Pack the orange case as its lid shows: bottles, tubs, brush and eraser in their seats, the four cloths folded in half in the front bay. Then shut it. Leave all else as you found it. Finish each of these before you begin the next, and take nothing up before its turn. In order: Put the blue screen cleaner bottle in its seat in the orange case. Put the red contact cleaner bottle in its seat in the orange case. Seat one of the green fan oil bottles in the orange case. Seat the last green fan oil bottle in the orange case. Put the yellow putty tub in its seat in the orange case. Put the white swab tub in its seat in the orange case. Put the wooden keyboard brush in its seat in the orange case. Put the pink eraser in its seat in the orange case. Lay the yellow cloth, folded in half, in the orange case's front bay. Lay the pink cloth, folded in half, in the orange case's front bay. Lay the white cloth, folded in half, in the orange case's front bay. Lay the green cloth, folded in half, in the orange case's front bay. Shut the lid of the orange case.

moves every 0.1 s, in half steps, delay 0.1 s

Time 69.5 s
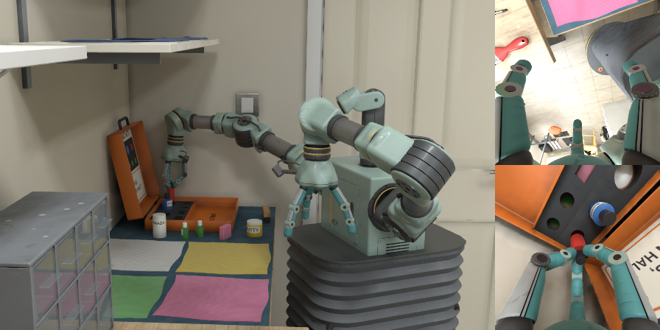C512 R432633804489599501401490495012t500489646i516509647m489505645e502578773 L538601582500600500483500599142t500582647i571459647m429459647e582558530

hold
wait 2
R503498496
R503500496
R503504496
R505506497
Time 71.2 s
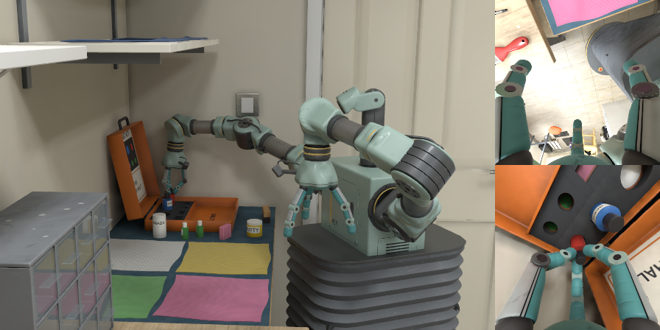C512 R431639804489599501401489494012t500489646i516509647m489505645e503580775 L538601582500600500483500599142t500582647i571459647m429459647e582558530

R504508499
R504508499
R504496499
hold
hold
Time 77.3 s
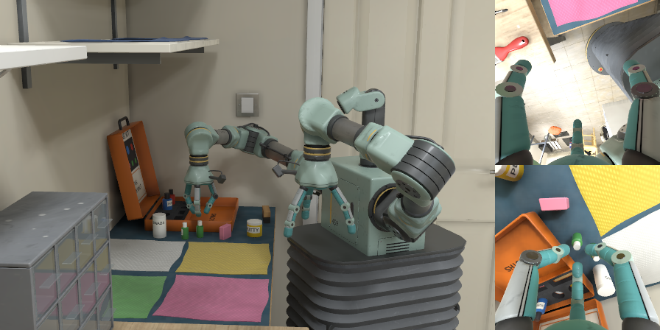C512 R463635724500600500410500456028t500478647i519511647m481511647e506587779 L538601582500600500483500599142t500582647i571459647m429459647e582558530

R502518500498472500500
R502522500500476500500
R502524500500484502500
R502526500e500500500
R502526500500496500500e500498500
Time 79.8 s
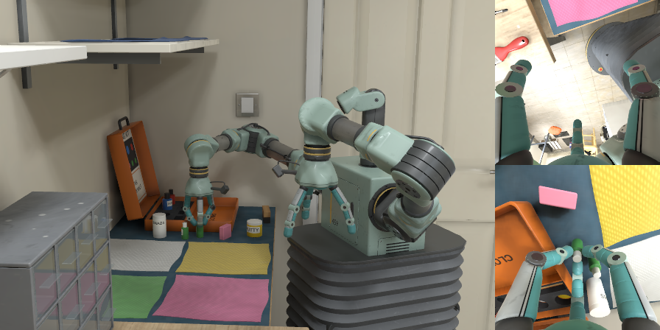C512 R463644725500600500421500439015t500484647i514508647m486508647e507586780 L538601582500600500483500599142t500582647i571459647m429459647e582558530

Rt500505500i495497500m505497500
Rt500503498i496497497m505497497
Rt500509495i488493492m512493492
Rt500515491i481489487m519489486
Rt500516491i480489486m520488486
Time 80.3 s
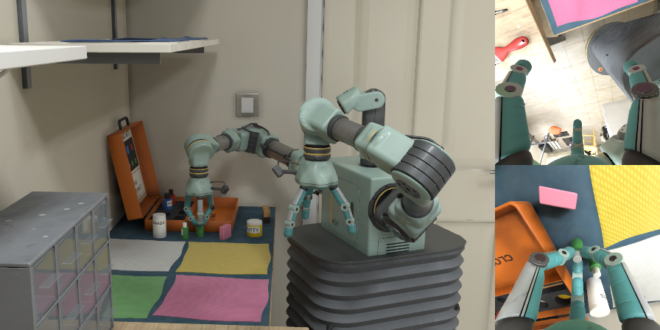C512 R463644725500600500421500439009t500487646i511506647m489506647e507586780 L538601582500600500483500599142t500582647i571459647m429459647e582558530

hold
Ri479489486
hold
Rm521489486
hold
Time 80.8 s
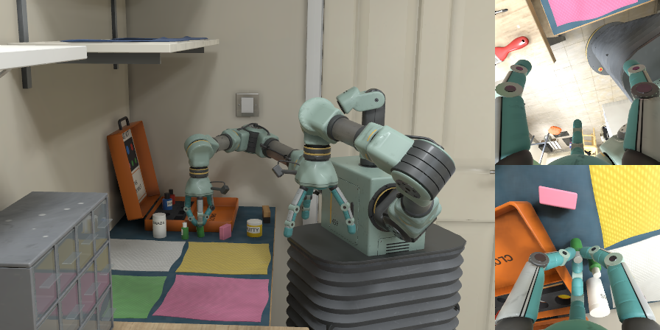C512 R463644725500600500421500439009t500488646i511506647m489506647e507586780 L538601582500600500483500599142t500582647i571459647m429459647e582558530

hold
R502486500
R502474500
R502456500
R504440503
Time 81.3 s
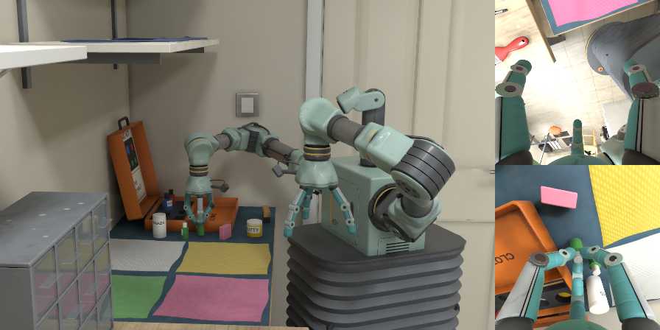C512 R463642725500600499421500439008t500488646i511506646m489506647e507586780 L538601582500600500483500599142t500582647i571459647m429459647e582558530

R503428509
R500426520
R495444542500504500500
R491464563500506500500
R488484577502508500500
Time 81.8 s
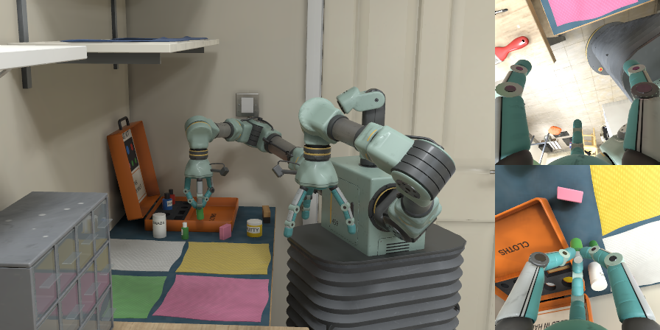C512 R462630729500600499420499440008t500488646i511507646m489506647e509581780 L538601582500600500483500599142t500582647i571459647m429459647e582558530

R487492583502508500500
R487496585502508500500t500514493
R489496585
R489496585502506500500e523524520
R489496585502506500500e516522515
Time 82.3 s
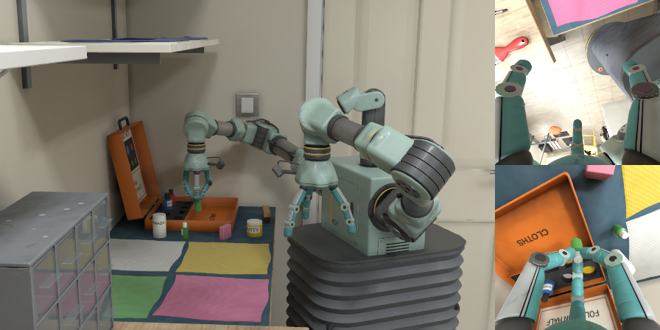C512 R459629746500600499417500444008t500488646i511507646m489506647e515584786 L538601582500600500483500599142t500582647i571459647m429459647e582558530

R489496585502508500500
R489494585502508500500
R489494585500508500500
R487494583502508500500
R487498583502506500500
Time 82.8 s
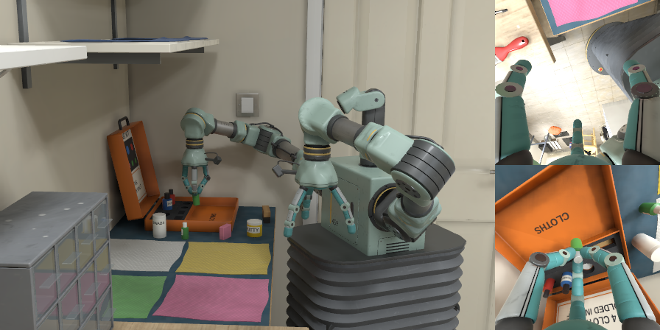C512 R456628764500600499414500449008t500488646i511507646m489506647e519589789 L538601582500600500483500599142t500582647i571459647m429459647e582558530

R487500583502506500500
R487502585
R485506585
R485506583
R485508583
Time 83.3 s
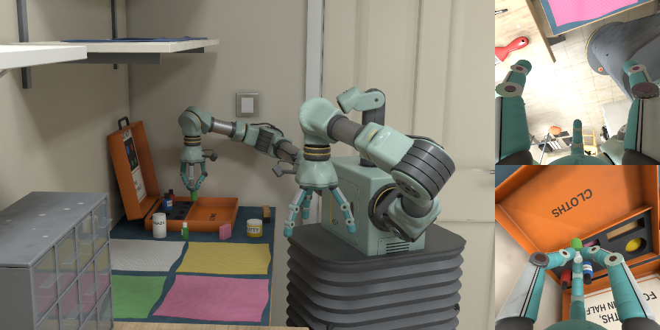C512 R453630781500600499413500451009t500488646i511507647m489506647e521589790 L538601582500600500483500599142t500582647i571459647m429459647e582558530

R486508579
R487508573
R490504557
R493502541
R498500524
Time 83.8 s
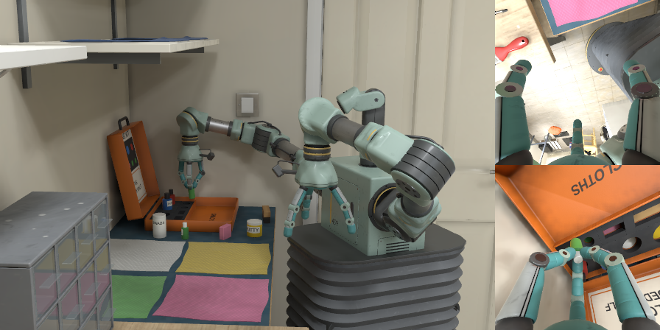C512 R450632796500600500413500451009t500488646i511507647m489506647e519587788 L538601582500600500483500599142t500582647i571459647m429459647e582558530

Rt500513493m522489485
hold
hold
hold
hold
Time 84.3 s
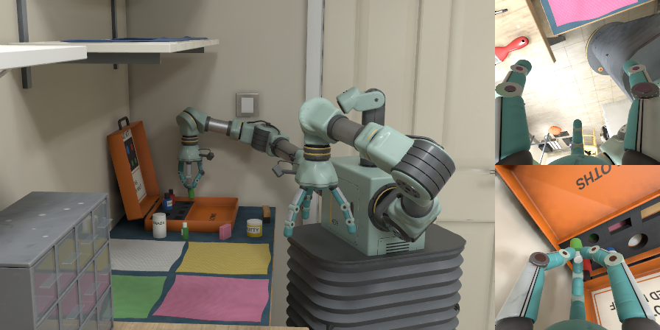C512 R449632799500600500413500451009t500488646i511507647m490507647e518587788 L538601582500600500483500599142t500582647i571459647m429459647e582558530

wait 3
R505494497
hold
hold
Ri478489485m521488485
hold
hold
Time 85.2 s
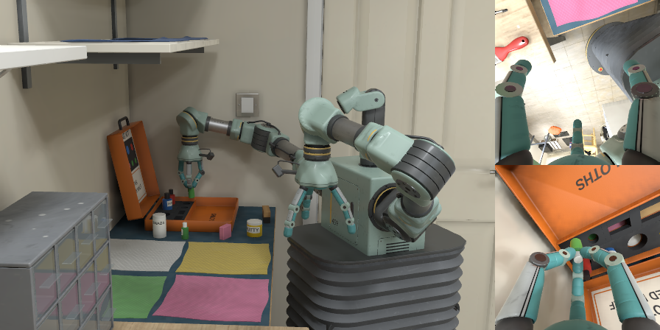C512 R449632798500600500413500451009t500488646i511507647m490507647e518587788 L538601582500600500483500599142t500582647i571459647m429459647e582558530

R502498500500504502500
R500498502500508502500e498508498
R499498506499516504500
R496500509499522506500
R496500511499526506500
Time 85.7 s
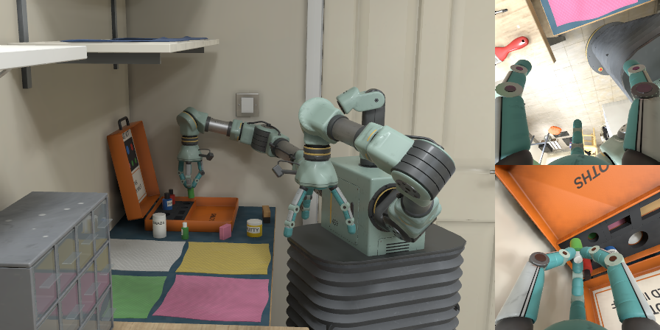C512 R449632799499600500411499455009t500488646i511507647m490506647e518588788 L538601582500600500483500599142t500582647i571459647m429459647e582558530

R496500511499528508500
R496500509499530508500
R494500509499530508500
R494500509499528508500
R496500509499530508500
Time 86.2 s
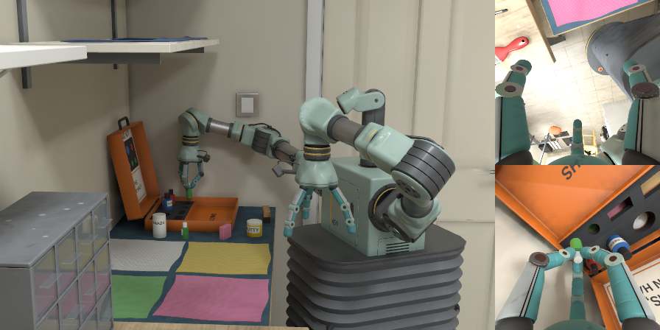C512 R447633801494600500404494473009t500488646i511507647m490506647e518590789 L538601582500600500483500599142t500582647i571459647m429459647e582558530

R496502509499534508500
R497504508499530508500
R499506506
R499508504t500512494
R502510502
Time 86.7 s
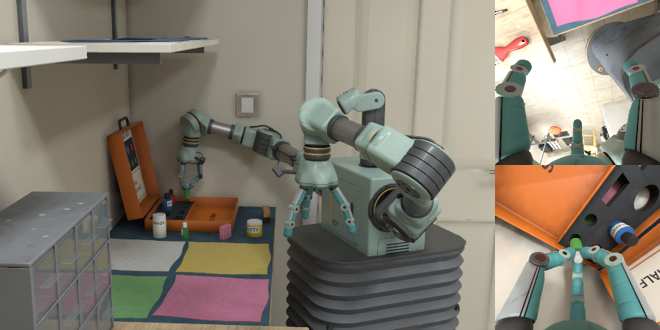C512 R446635803489599500401489494009t500488646i511507647m490506647e519592789 L538601582500600500483500599142t500582647i571459647m429459647e582558530

R502510500
R502510500
R502508498
hold
R504500499
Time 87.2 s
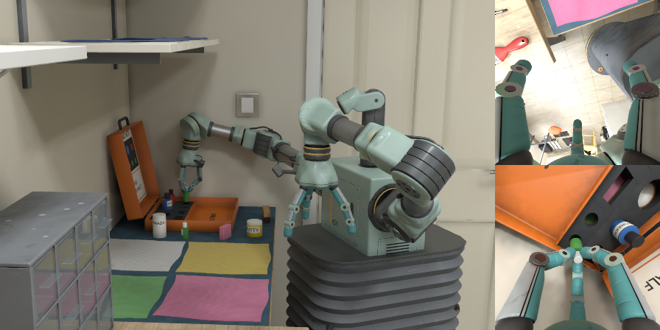C512 R445637804489599500401489494009t500488646i511507647m489506647e520593790 L538601582500600500483500599142t500582647i571459647m429459647e582558530

hold
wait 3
R504498499
R504502499
R504506499
R504508499
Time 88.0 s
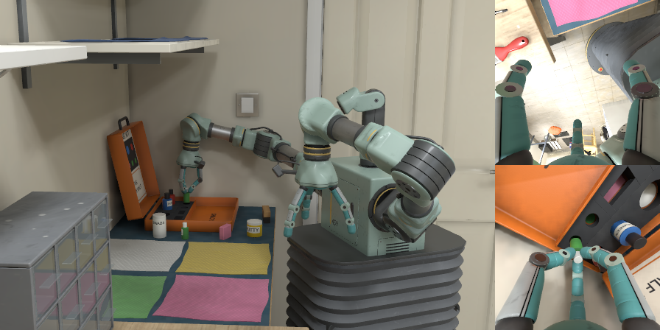C512 R445638804489599500401489494009t500488646i511507647m489506647e520593790 L538601582500600500483500599142t500582647i571459647m429459647e582558530

R504508499
R502508498
R502508498
R502508498
R504508499
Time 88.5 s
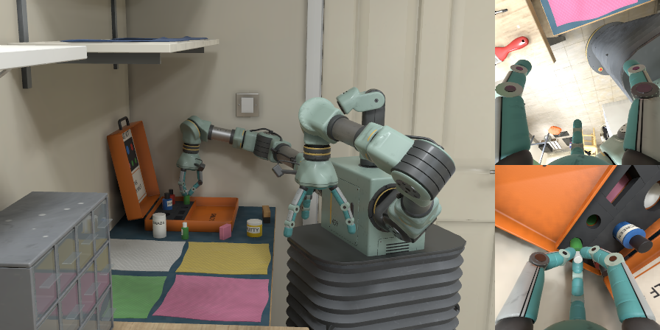C512 R445640804489599500401489494009t500488646i511507647m489506647e520594790 L538601582500600500483500599142t500582647i571459647m429459647e582558530

R504508499
R504508499m522489484
R502508498
R502508498
R504506499
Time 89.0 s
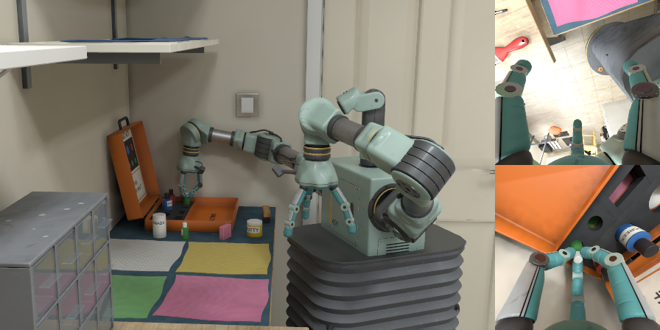C512 R445643804489599500401489494009t500488646i511507647m490506647e520595790 L538601582500600500483500599142t500582647i571459647m429459647e582558530

R504504499
hold
R502496498
hold
hold
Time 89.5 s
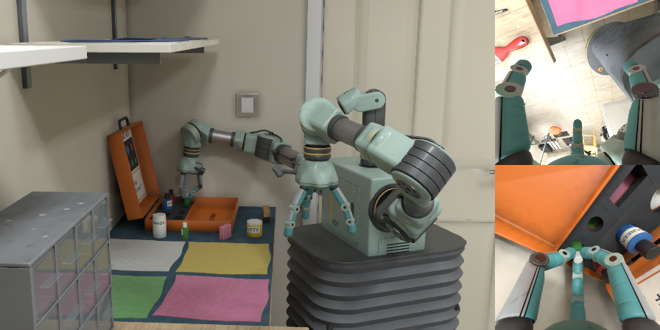C512 R445643804489599500401489494009t500488646i511507647m489507647e520595790 L538601582500600500483500599142t500582647i571459647m429459647e582558530

R504496499
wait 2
Rt500510495i480491487m520490487
Rt500504498i491496495m509496495
Rt500499500i501500500m499500500
Rt500498500i502501500m498501500
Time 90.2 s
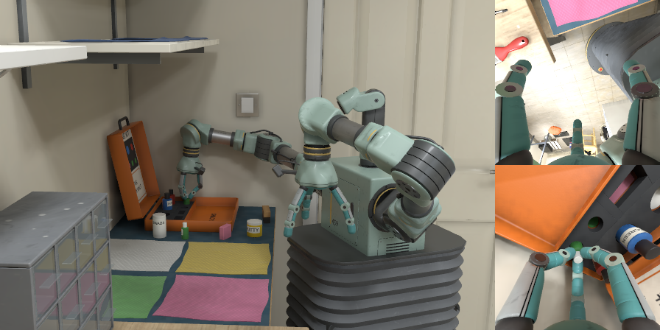C512 R445643804489599500401489494009t500488646i511507647m489507647e521596791 L538601582500600500483500599142t500582647i571459647m429459647e582558530

Rt500497500i503502500m497502500
Rt500496500i503502500m497502500
Rt500495500i504502500m496502500
Ri503501500
Rt500498501
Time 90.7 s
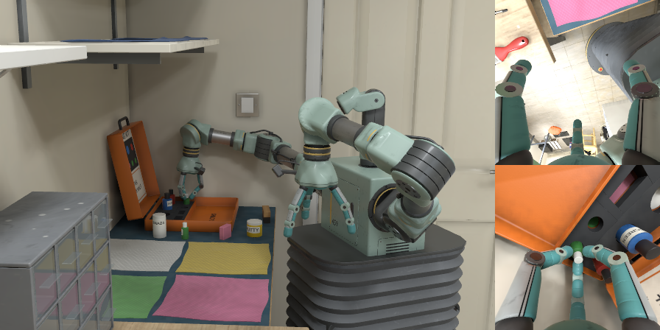C512 R445644804489599500401489494021t500482646i516510647m484509647e521596791 L538601582500600500483500599142t500582647i571459647m429459647e582558530

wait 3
R504486501
R504474499
R505452495
R508438487500498500500
R514436476500488498500
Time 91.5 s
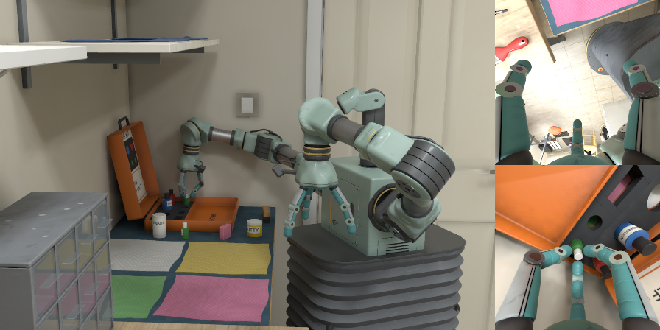C512 R446639804489599500401489494022t500481647i516510647m484510647e520593790 L538601582500600499483500599142t500582647i571459647m429459647e582558530

R522444465503476496500
R531452453503468494500
R535456443503464494500
R532462435503464494500
R528470432503464494500
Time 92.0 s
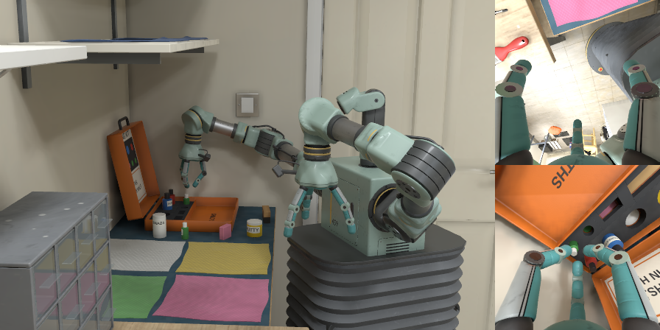C512 R449630796491600500403491479022t500481647i516510647m483510647e522592791 L538601582500600500483500599142t500582647i571459647m429459647e582558530

R520480434503464494500
R513490439501462496500
R509496439501462496500
R508500434500462498500
R507500428500462498500
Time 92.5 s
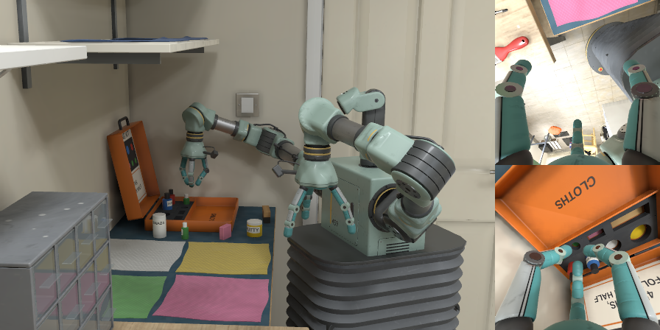C512 R453626784494600500411495454022t500481647i516510647m483510647e522591791 L538601582500600500483500599142t500582647i571459647m429459647e582558530

R507500426500462498500
R507498426500460498500
R507498426500460498500e480484486
R505500426500462498500e480484486
R505500426500462498500e478482484
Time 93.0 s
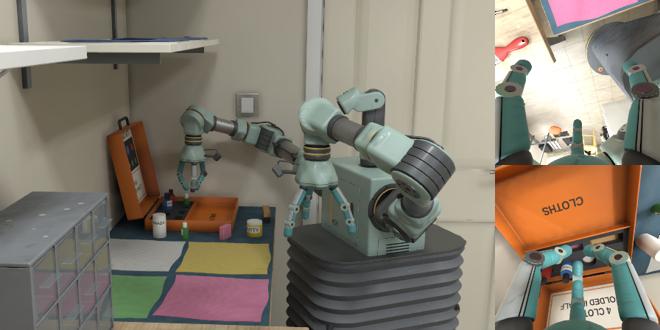C512 R453627769496600499427497431022t500481647i516510647m483510647e520588789 L538601582500600499483500599142t500582647i571459647m429459647e582558530

R505500426500462498500e477478482
R507500426500460498500e473478479
R507500424501460496500
R507500426500462498500
R506500432500462498500
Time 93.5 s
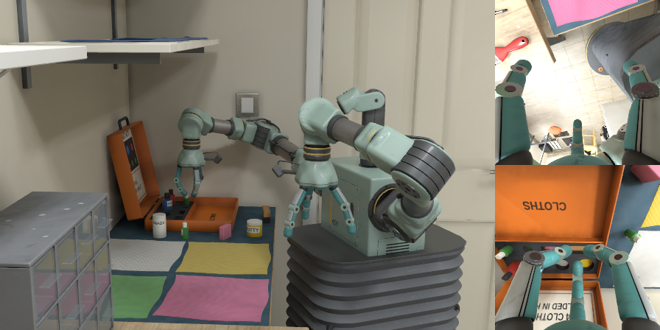C512 R454628754498600500449499414022t500481647i516510647m483510647e516584786 L538601582500600499483500599142t500582647i571459647m429459647e582558530

R505500436500464498500
R502502433500470498500
R500508429500478498500
R498514420500486500500
R495520416
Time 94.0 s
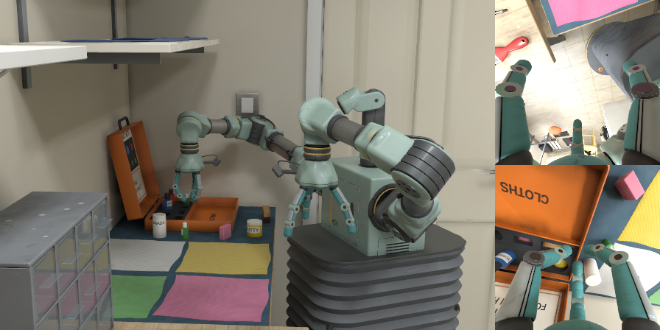C512 R454629738500600500471500404022t500481647i516510647m483510647e509578779 L538601582500600499483500599142t500582647i571459647m429459647e582558530

R493524415
R492524421498500500500e455496457
R493520436e462502465
R496514453
R499506473
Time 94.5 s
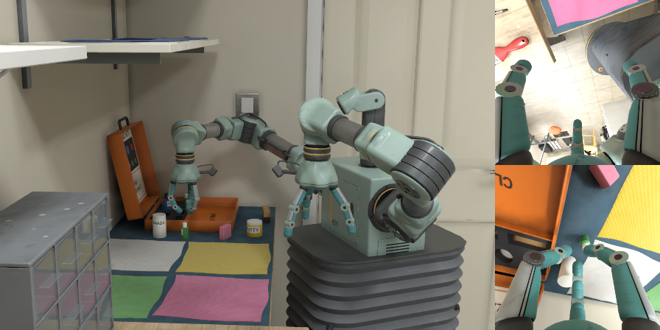C512 R452634724500600500473501404022t500481647i516510647m483510647e502576773 L538601582500600500483500599142t500582647i571459647m429459647e582558530

hold
R503498496
hold
hold
R502498500
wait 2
R500498502
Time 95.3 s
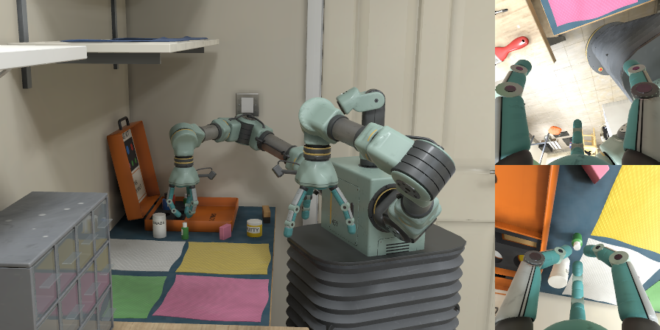C512 R452635720500600500473500404022t500481647i516510647m483510647e501577771 L538601582500600500483500599142t500582647i571459647m429459647e582558530

hold
hold
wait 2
R504502501
R504508501
R504520501
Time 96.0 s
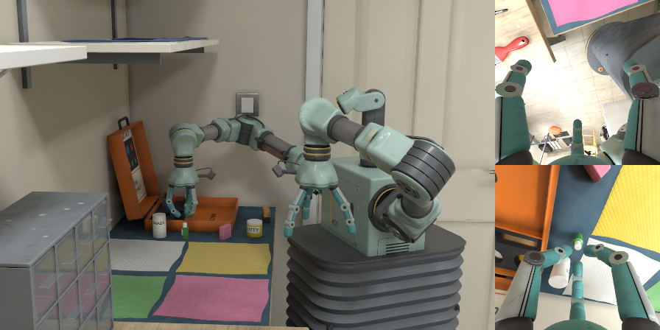C512 R451635720500600500473500404022t500481647i516510647m483510647e500577771 L538601582500600500483500599142t500582647i571459647m429459647e582558530

R502528500
R502534500e496502497
R502534500
R502528498
R502520498
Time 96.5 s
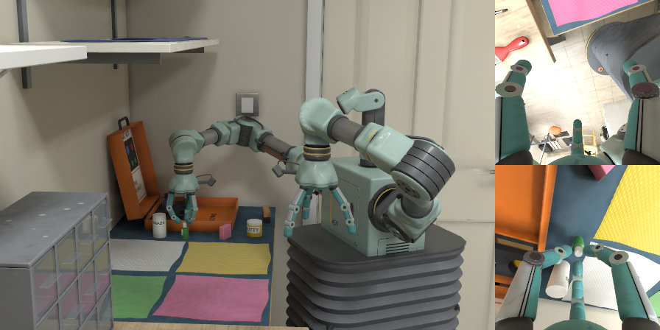C512 R451641721500600500473500404022t500481647i516510647m483510647e500578771 L538601582500600500483500599142t500582647i571459647m429459647e582558530

R502512498
hold
hold
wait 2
Rt500506500i496497500m505497500
hold
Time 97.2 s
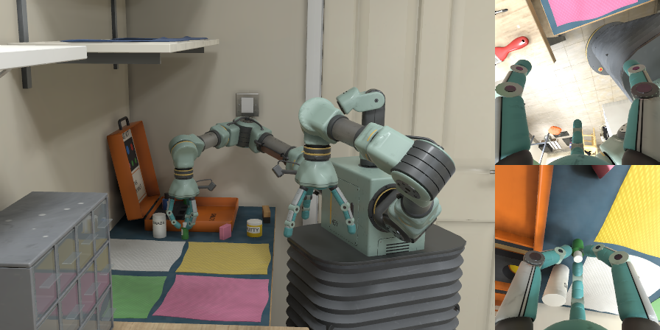C512 R451644720500600500473500404022t500481647i516510647m483510647e500579771 L538601582500600500483500599142t500582647i571459647m429459647e582558530

Rt500506500i495497500
Rt500506500i495497500m505497500
Rt500504500i495497500m505497500
Rt500503498i497498498m503498498
Rt500506496i492496495m507495495
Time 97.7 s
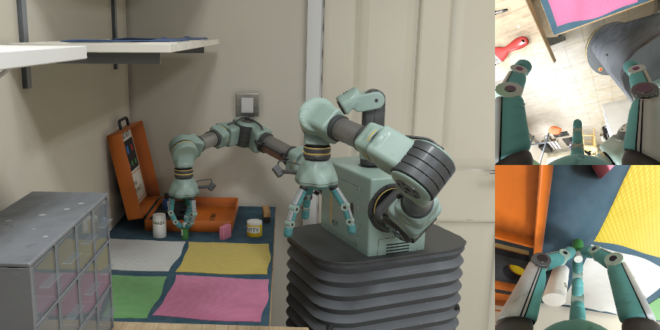C512 R451644720500600500473500404011t500488648i512507648m488507648e500579771 L538601582500600500483500599142t500582647i571459647m429459647e582558530

Rt500509495i489494493m511494493
Rt500508496
hold
hold
hold
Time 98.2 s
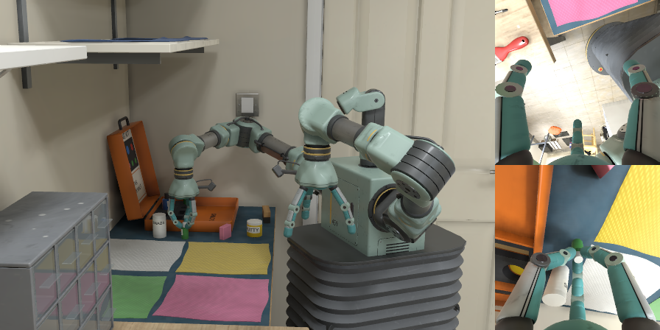C512 R451644720500600500473500404009t500489647i512507647m489507647e500579771 L538601582500600500483500599142t500582647i571459647m429459647e582558530

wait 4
R502488500
R502478500
R504460501
R504444503
R503430505
R503426509
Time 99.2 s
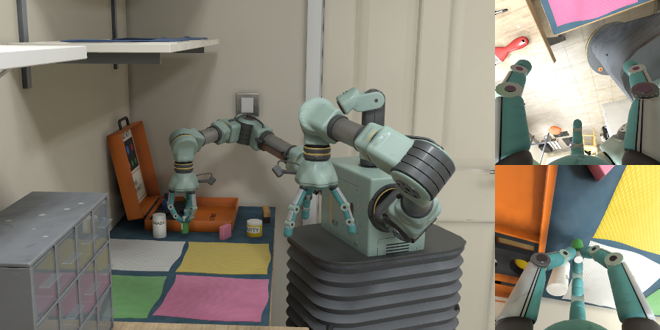C512 R451638721500600500473500404009t500489647i512507647m489507647e501577771 L538601582500600500483500599142t500582647i571459647m429459647e582558530

R502438521500508502500
R502456537500516502500
R500476555500526502500
R500486569500530500500e523520531
R499494575498534500500e525526533
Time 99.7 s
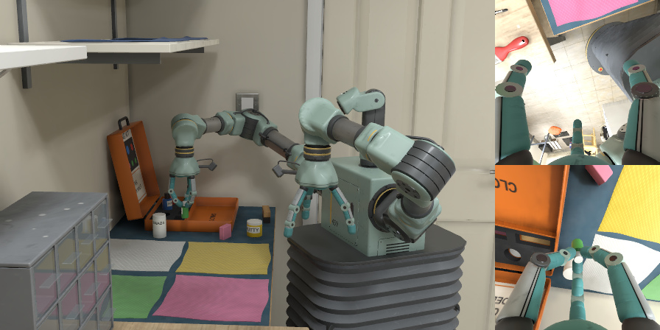C512 R451628727499600499464499407009t500489647i512507647m489507647e505573773 L538601582500600500483500599142t500582647i571459647m429459647e582558530

R498494577498534502500
R498496579498534502500
R500496579500534502500
R500496579500536502500
R500496577500536502500
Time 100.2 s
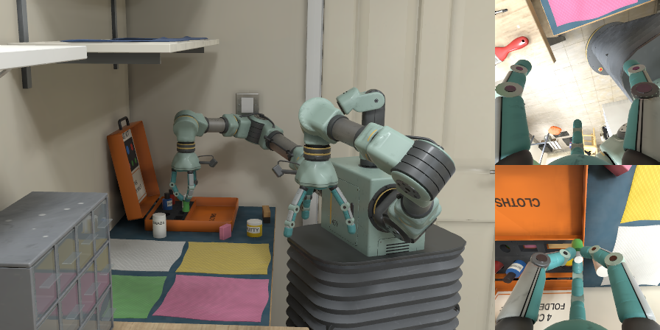C512 R451628743498600498443497418009t500489647i512507647m489507647e511578780 L538601582500600500483500599142t500582647i571459647m429459647e582558530

R498496579498536502500
R498496577498534500500
R499496575498534500500
R500496571500534502500
R498496571500532502500
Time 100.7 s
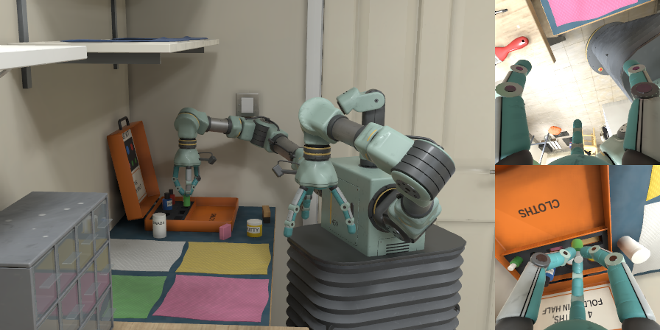C512 R450628759497600497424495435009t500489647i512507647m489507647e516582785 L538601582500600500483500599142t500582647i571459647m429459647e582558530

R495498572500530502500
R491500574500526500500t500507497m511495494e501514504
R489502575500524500500
R486506577502522500500
R486506577502522500500
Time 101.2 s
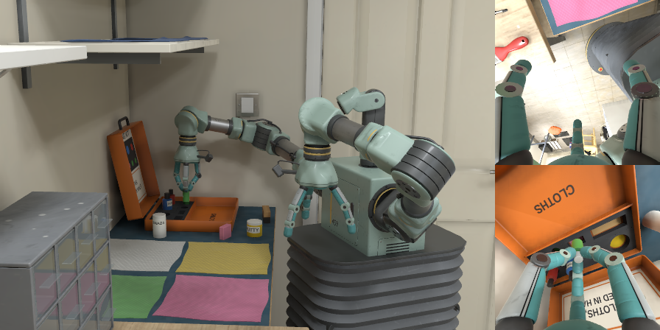C512 R448628774496600496413495451009t500489647i512507647m489507647e518585787 L538601582500600500483500599142t500582647i571459647m429459647e582558530

R489506575502524500500
R490506569500524500500
R492518557500520500500
R493530541
R496534524502506500500
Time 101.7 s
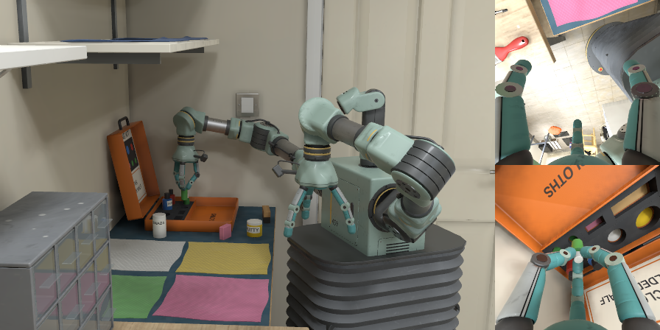C512 R445631789496600497406495465009t500489647i512507647m489507647e517585787 L538601582500600500483500599142t500582647i571459647m429459647e582558530

R500530510
R504518503
hold
hold
R502496498
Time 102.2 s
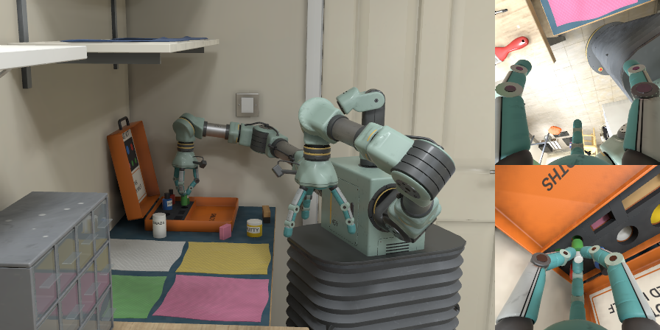C512 R444637791496600498406495467009t500489647i512507647m489507647e517588787 L538601582500600500483500599142t500582647i571459647m429459647e582558530

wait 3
R504498499
R505500497
R505504497
R503506496
R502510498
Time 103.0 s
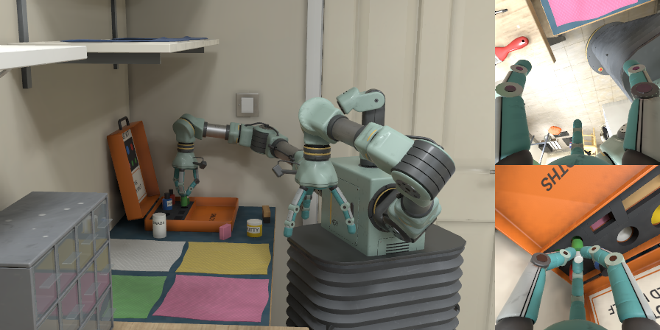C512 R444638791496600498406495467009t500489647i512507647m489507647e517588787 L538601582500600500483500599142t500582647i571459647m429459647e582558530

R502510498
R504510499
R504510499
R504510499
R504510499
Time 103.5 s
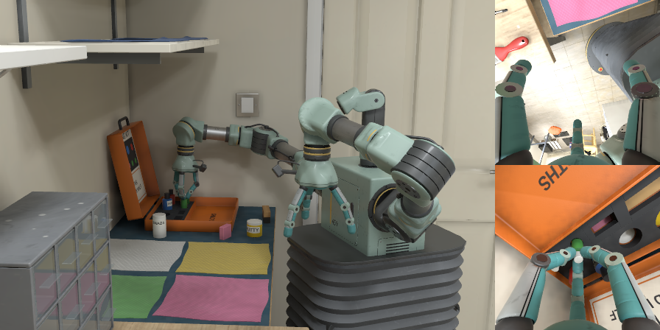C512 R444640791495600498406495467009t500489647i512507647m489507647e517589788 L538601582500600500483500599142t500582647i571459647m429459647e582558530

R502510498
R502510498
R502510498t500506497i489495494m512495494
R504506499
R504504499
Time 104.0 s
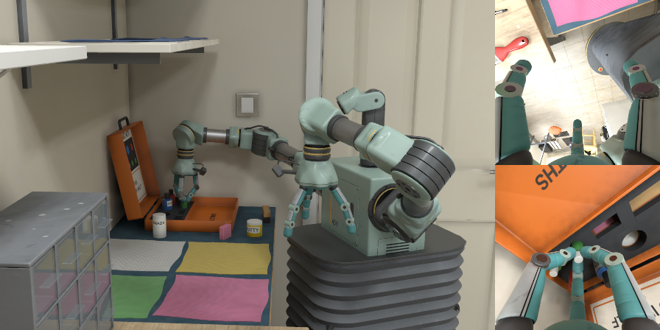C512 R444643791496600498406495467009t500489647i512507647m489507647e517591788 L538601582500600500483500599142t500582647i571459647m429459647e582558530

hold
hold
R502496500
hold
hold
R504496499
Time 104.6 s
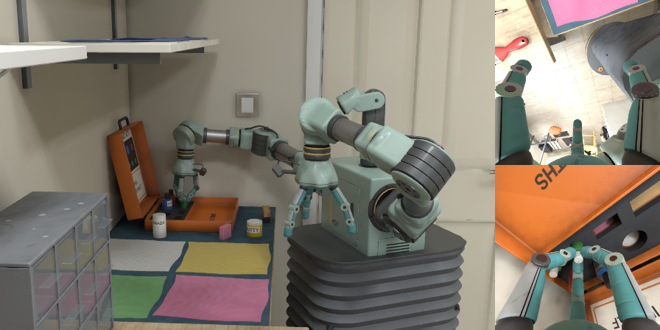C512 R444643791495600498406495467009t500489647i512507647m489507647e517591788 L538601582500600500483500599142t500582647i571459647m429459647e582558530

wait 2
Rt500504498i492497496m508497496
Rt500501499i498499499m502499499
Rt500499500i501500500m499501500
Rt500497500i502501500m498501500
Rt500496500i503502500m497502500
Rt500494500i505503500m495503500
Ri503502500m496502500
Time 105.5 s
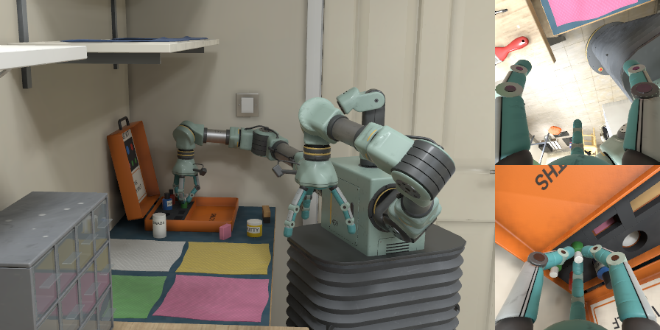C512 R444643791496600498406495467018t500484647i515509647m486509647e517591788 L538601582500600500483500599142t500582647i571459647m429459647e582558530

Rm498501500
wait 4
Rm500499500
hold
hold
R505496497
hold
hold
hold
